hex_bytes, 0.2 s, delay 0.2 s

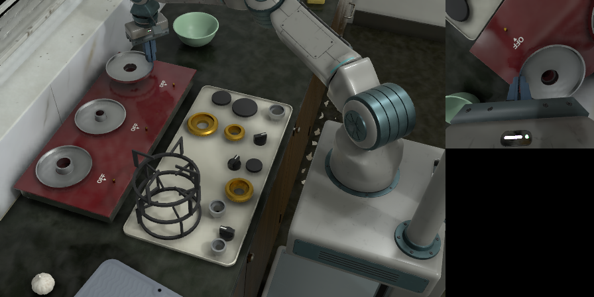R -199 959 1230, 1 100 1, -86 1 -52, 3. Camera 1067, 1 74 67, 100 -1 0

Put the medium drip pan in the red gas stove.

7F980C837800800800FFD
